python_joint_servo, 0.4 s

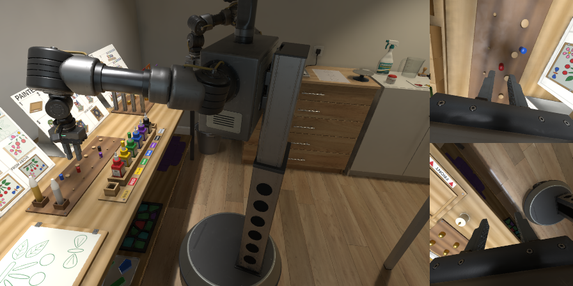R joints 128 63 -132 120 -76 10 -117, 415 -443 174, 0 0 -100, -98 18 0, 50. L joints 102 31 -125 86 -62 12 -110, 577 308 74, 0 0 -100, 97 26 0, 25. Torso joints 729. Base. Camera -164 882 668, 26 -80 -54, -94 -34 5
right.servo_j([2.241, 1.097, -2.309, 2.097, -1.320, 0.183, -2.046])
right.gripper.move(0.050)
left.servo_j([1.775, 0.549, -2.173, 1.506, -1.086, 0.201, -1.923])
left.gripper.move(0.025)
torso.move(0.729)
base.move(0.000, 0.000, 0.000)

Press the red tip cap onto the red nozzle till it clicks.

left.servo_j([1.692, 0.533, -2.184, 1.460, -1.033, 0.157, -1.939])
